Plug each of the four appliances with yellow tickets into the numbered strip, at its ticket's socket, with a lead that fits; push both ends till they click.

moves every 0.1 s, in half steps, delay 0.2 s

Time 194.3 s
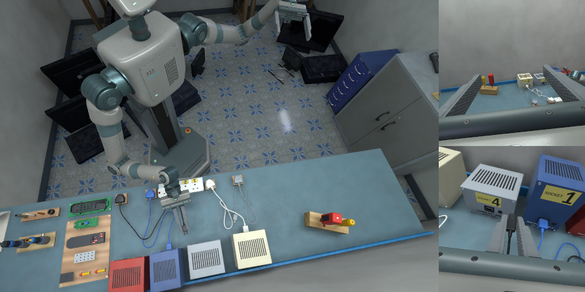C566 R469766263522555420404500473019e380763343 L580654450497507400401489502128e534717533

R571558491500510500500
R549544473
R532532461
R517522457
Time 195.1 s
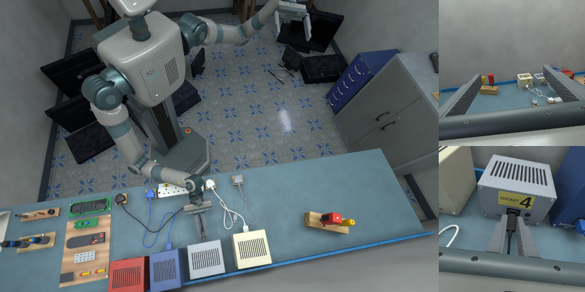C566 R485778256517555418402500480019e398763343 L580654450497507400401489502128e534717533

R497498499500502500500
hold
hold
hold
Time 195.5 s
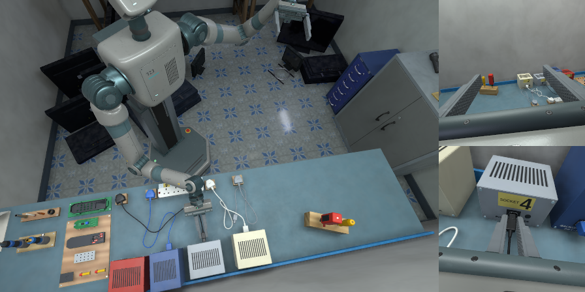C566 R485778255516555418402500480019e398763342 L580654450497507400401489502128e534717533

hold
R497500499
R496500497
R498500492
R499498487
R499498487
R499498487
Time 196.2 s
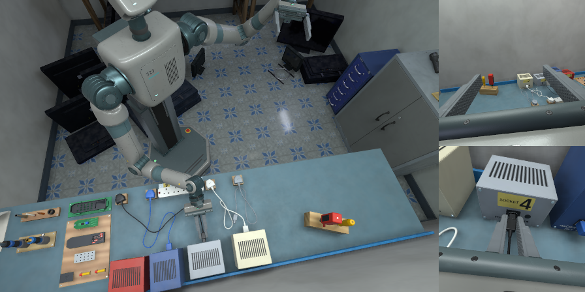C566 R485778255516555418402500481019e399763342 L580654450497507400401489502128e534717533

R500498487
R500498485
R500498482
R501498484
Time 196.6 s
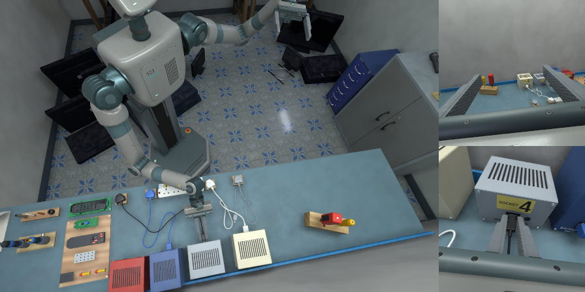C566 R485778253516556418402500481019e399762341 L580654450497507400401489502128e534717533

R500498482
R500498480
R500498480
R501498478
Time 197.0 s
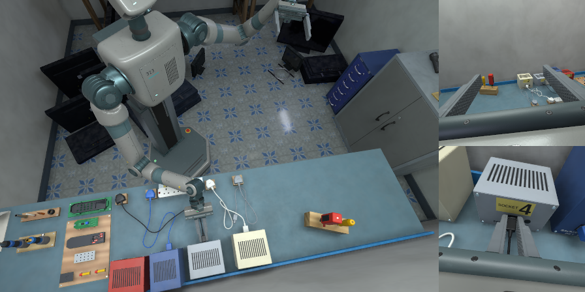C566 R486778251516556419402500481019e400762339 L580654450497507400401489502128e534717533

R502498475497500499500
R501498473
R502498475
hold
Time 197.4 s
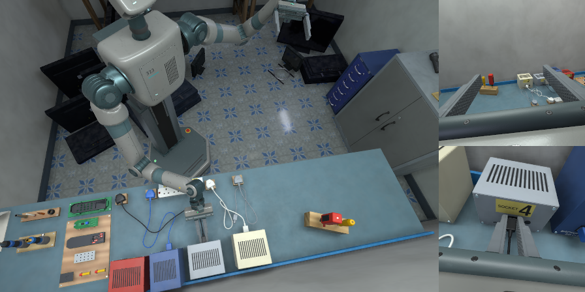C566 R486778250515556419402500481019e401761338 L580654450497507400401489502128e534717533

hold
hold
hold
R498498492
